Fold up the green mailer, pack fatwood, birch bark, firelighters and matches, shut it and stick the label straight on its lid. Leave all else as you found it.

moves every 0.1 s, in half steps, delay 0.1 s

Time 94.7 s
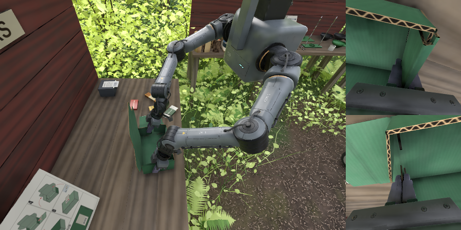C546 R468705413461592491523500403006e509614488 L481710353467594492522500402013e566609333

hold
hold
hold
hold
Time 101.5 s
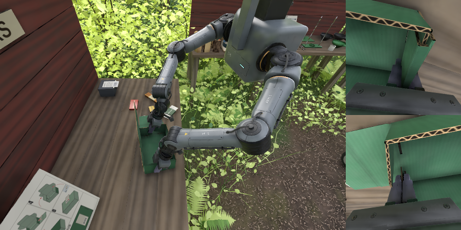C546 R470707414462592491523500403006e509614488 L483711354466594493522500402013e568610333

hold
R500500500500500500510
hold
hold
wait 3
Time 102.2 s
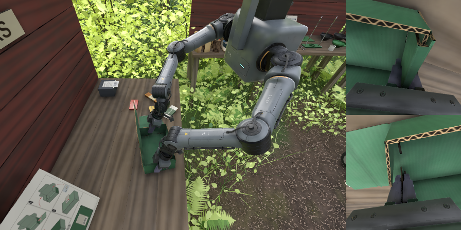C546 R470707414462592491523500403016e509614488 L483711354466594493522500402013e568610332

R500502502500500500516
R497502504500500498500
R495502503501500496519
R493496503501500496500
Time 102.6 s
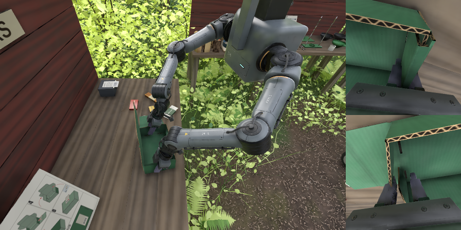C546 R469707414463593491523500403039e509614488 L483711354466594493521500402013e568610332

R493492505501500496506
R505504507
R519518509502500500493
R527526508
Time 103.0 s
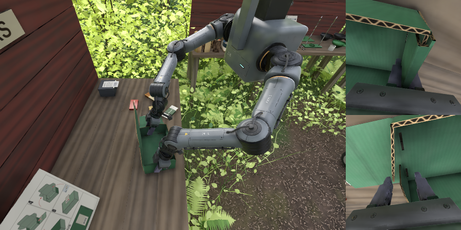C546 R469707415465593491523500403052e509615489 L483711354466594493521500402013e568610332

R523526506500500500475
R514524502
R507520497500500500481
R503516496
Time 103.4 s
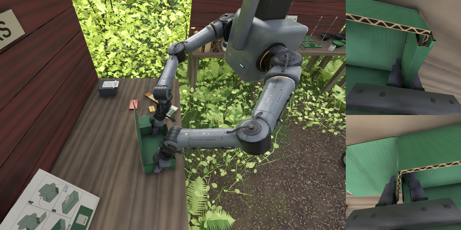C546 R473712416465593492523500403020e510618489 L483711354466594493521500402013e568610332

R501514496500500500496
R498518498
R496522499500500500486 L502502500
R494522499
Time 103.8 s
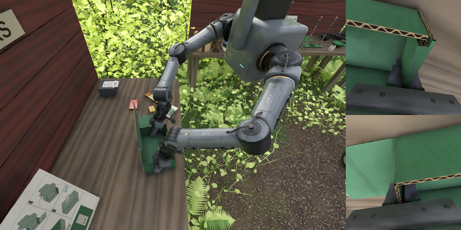C546 R473713415465593492523500403010e511618487 L483711354466594493521500402013e568610332

hold
hold
hold
R495526503
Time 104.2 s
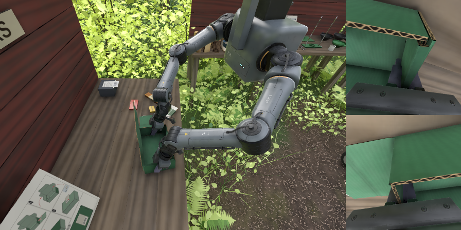C546 R473713415466594493523501403007e512618486 L483711354466594493521500402013e568610332

R497530504
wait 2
L506512501500500500505
L512522502
L515534504
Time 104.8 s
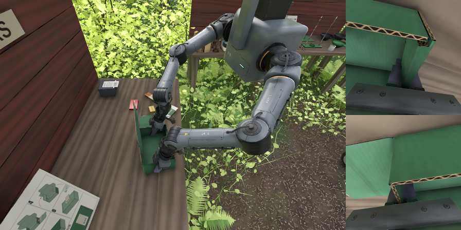C546 R473713415466594493523501403007e512618486 L483711354466594493521500402013e568610332

L519542505
L521542505500500498505
L525546506
L523544506
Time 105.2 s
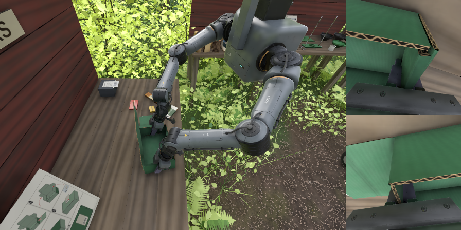C546 R473713415466594493523501403007e512618487 L484713354468594493522500402014e567612333

hold
hold
hold
L521542505497500506490
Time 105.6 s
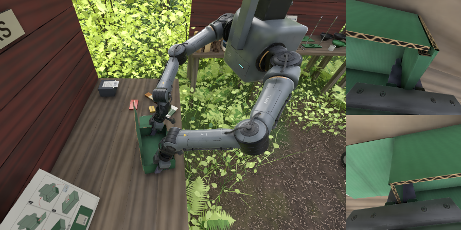C546 R473713415466594493523501403007e512618487 L484713354469595493522501402014e567612333

hold
hold
hold
hold
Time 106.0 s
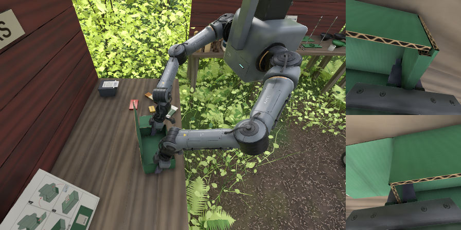C546 R473713415466594493523501403007e512618487 L484713354469595493522500402013e567612333

hold
hold
L508504503500500500500
hold
hold
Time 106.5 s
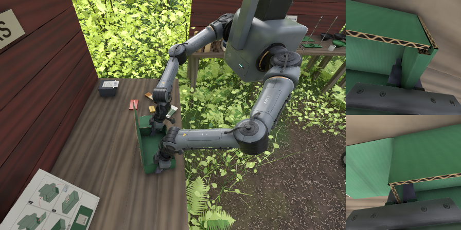C546 R473713415466594493523501403007e512618486 L485713354470595493522500403013e567612334

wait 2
L504502501500500500500
hold
L502502502
hold
L504502501500500500500
hold
